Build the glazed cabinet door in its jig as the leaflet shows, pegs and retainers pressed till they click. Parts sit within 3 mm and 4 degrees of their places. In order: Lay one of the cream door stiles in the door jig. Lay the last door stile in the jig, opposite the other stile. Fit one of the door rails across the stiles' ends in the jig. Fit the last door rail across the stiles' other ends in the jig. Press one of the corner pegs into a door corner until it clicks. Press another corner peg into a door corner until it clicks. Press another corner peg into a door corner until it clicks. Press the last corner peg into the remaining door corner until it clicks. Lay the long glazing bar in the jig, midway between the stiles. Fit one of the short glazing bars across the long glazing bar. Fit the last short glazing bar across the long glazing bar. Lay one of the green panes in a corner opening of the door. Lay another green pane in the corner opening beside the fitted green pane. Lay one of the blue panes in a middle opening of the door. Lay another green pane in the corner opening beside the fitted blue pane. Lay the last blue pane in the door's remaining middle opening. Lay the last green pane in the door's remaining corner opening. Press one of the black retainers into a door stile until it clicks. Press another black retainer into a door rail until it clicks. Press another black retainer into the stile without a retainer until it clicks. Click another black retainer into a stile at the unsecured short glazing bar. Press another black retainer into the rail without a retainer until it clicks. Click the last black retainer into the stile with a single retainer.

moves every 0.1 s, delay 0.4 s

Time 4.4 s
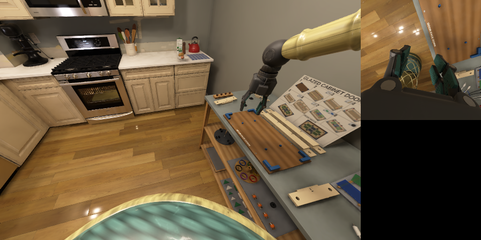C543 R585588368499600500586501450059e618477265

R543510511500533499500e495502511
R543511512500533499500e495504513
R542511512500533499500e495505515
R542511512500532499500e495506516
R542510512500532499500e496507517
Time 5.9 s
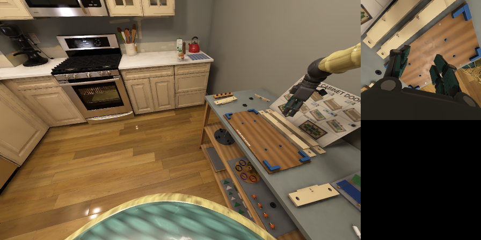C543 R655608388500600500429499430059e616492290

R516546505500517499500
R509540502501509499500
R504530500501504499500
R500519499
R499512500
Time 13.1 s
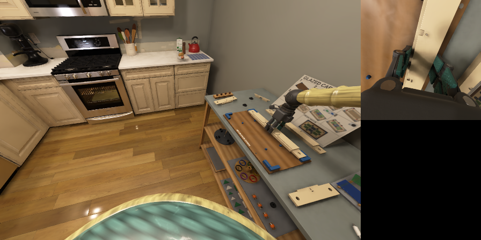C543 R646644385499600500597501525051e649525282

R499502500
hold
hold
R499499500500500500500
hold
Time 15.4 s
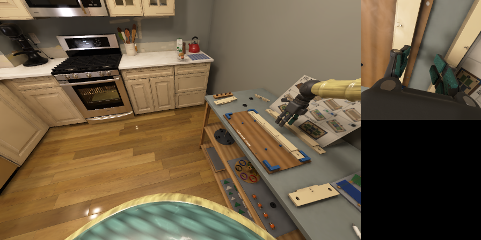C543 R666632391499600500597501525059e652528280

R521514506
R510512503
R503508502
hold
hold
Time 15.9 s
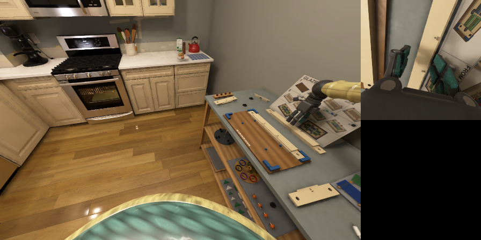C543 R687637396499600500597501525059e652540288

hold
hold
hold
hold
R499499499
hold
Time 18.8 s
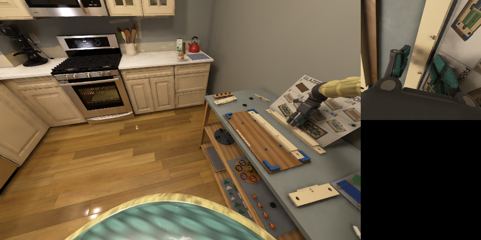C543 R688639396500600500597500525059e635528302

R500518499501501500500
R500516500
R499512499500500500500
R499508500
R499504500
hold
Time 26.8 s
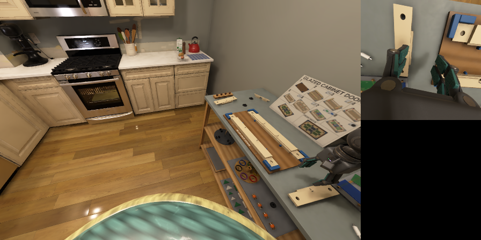C543 R640631305500600502489498599066e641484225

R500506497
hold
hold
R500500501
hold
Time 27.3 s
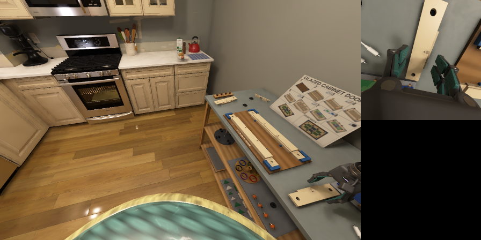C543 R646639294500600501479499598066e643486218

R500503500
R500511501
R499517501
R499518501
R499515500
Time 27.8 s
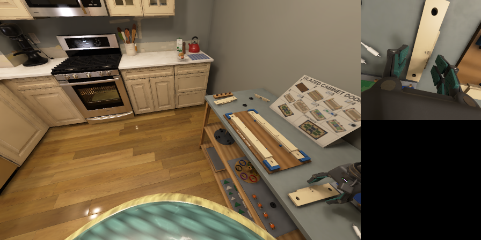C543 R646640294500600501479499598066e643486221

R499511500
R500506500
R500502500
hold
R499500500500500499474
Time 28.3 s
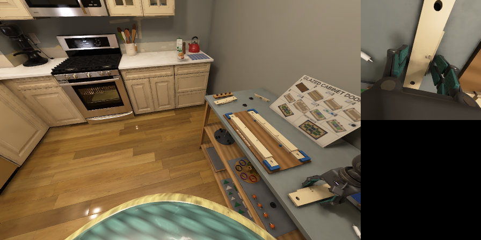C543 R646648294500600500479500598066e645489229

hold
R499499501500500500500
hold
hold
hold
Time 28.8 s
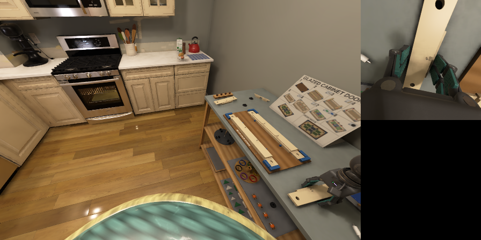C543 R646649294501600500479500598051e645489230

hold
R500491500
R500482500
R498470506e495492476
R496463515
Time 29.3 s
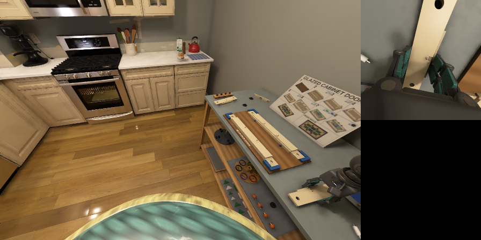C543 R646649294500600501479499598051e645489230

R495467530500499500500
R494477544
R494488553499498500500
R494496555500498500500
R493503554501498500500
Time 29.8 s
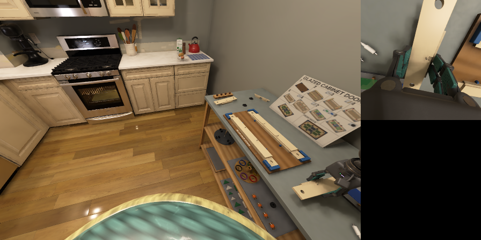C543 R645636299501600501479499598051e643486222

R492508551
R494513540501499500500
R496516528
R498515514e505512516
R499511505e505508507
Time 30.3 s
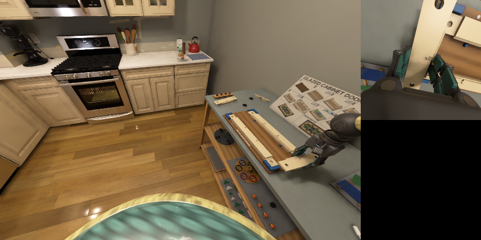C543 R641633329501600500476500597051e642489245

Re503504502
hold
hold
hold
R500500500
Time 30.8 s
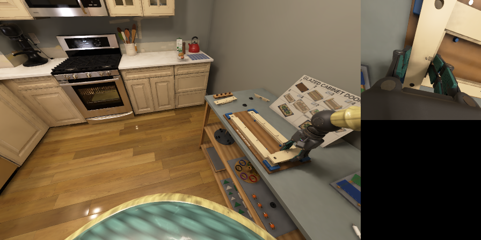C543 R640639337500600500475500597051e643494254

R500500500
R500500500
hold
R500500500
hold
hold
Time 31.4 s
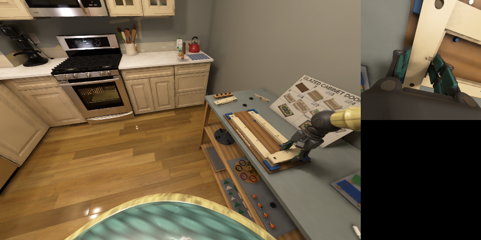C543 R640640337501600501475500597051e643494254

hold
R500500500
R500502500
R500504500
R499505500
R499505500
R499504500
R500504500
R500504500
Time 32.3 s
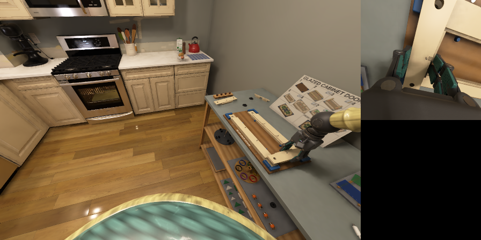C543 R641641337501600500475500597051e643495255

R499505500
R499504500
R500504500
R500504500
R499504500
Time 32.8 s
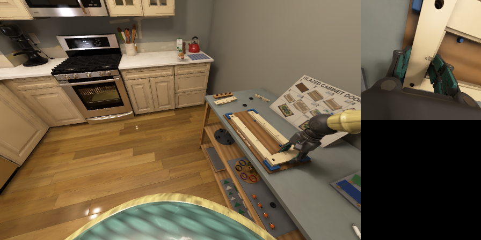C543 R641644337501600501475500597051e644496257

hold
hold
hold
R500501500
R499499500500500500500
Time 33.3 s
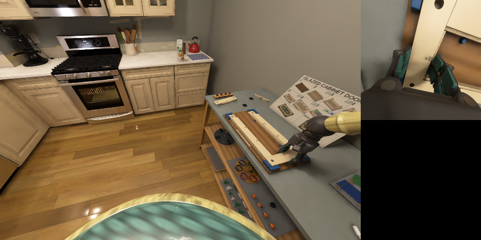C543 R641646337501600501475500597051e644497259

hold
hold
hold
R500500500500500500510
R500500500500500500507
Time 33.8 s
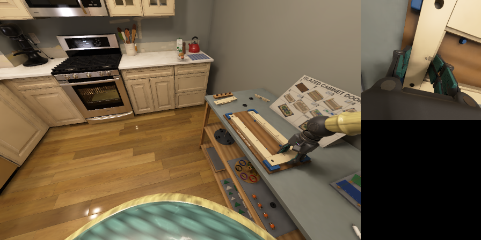C543 R640646337500600500475500597051e644497258

hold
hold
R499497500
R500492500
R500485500
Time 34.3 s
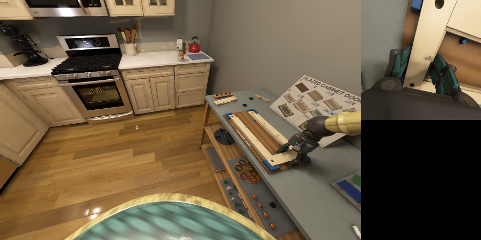C543 R640646337500600500475500597058e644497258

R500477500
R499472500
R499474500
R500479500
R500486500
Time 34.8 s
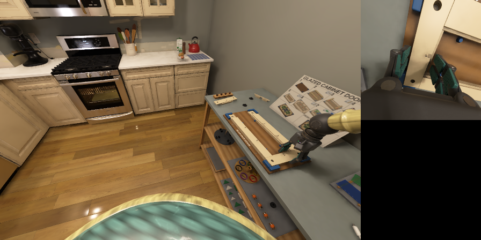C543 R641640337500600501475500597058e643494254

R500492500
hold
hold
hold
B502500502
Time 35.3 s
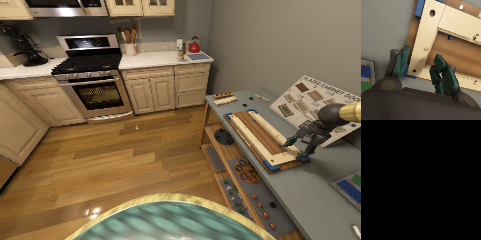C543 R641631337500600501475499597058e642491249

B510500509
B522500520
R499501504 B534501532
B544502542
B553502549
R499500501 B559503554
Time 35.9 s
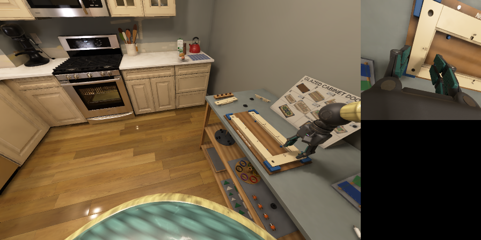C543 R641630338500600501475499597058e642491253

R499501502 B563503558
B564503558
B561503556
B555503551
B548502543
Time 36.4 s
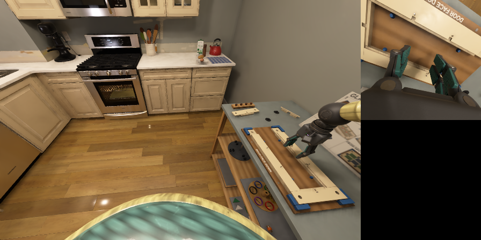C543 R640630338500600501475499597058e642491249

R499498498 B538501533
B525501523
R500498497 B512501512
R499497496 B504500498
B503500483
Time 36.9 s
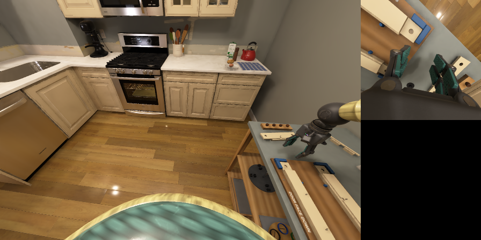C543 R640630337500600500475500597058e642490251

B505500469
R502501500 B506500456
R501500498 B508500445
R500498497 B510500436
B511500429
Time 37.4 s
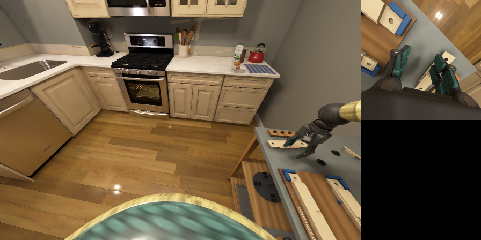C543 R641630337500600500475500597058e643491247

R500500500 B512499425
B512499425
B512499428
B511500433
B510500441
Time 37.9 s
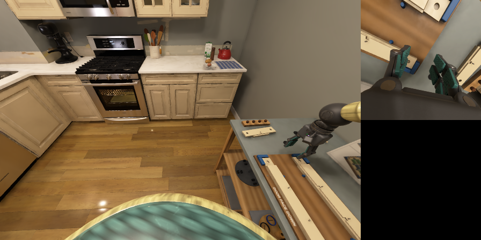C543 R641630337500600500475500597058e642491248

B508500451
R499499501 B506500463
B504500478
R498500502 B502500491
R497500502
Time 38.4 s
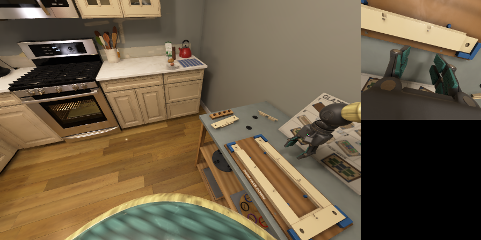C543 R641630337500600501475499597058e642491248

hold
hold
hold
hold
R493499506 B500500500
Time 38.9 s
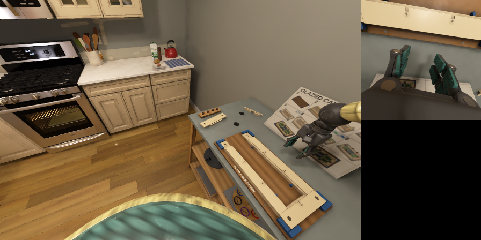C543 R641630337500600500475500597058e642490248

R485498513
R475498522
R466499530500499500500
R459499536500497500500
R455500540500495500500
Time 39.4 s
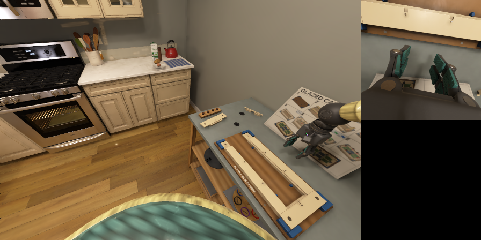C543 R638630339500600501475499597058e640490252

R454500541500494500500
R454500542501494500500
R453500541501494501500
R453500541501494501500
R454500541501494501500
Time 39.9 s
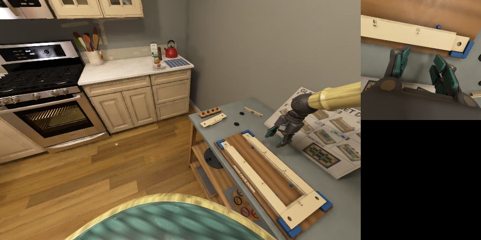C543 R621629355500600500471500596058e631489268

R454500542501494500500e478512535
R454499541501493500500e477514534
R455500541500493501500e474514534
R454501541500494501500e472515534
R454503541501494500500e472517533
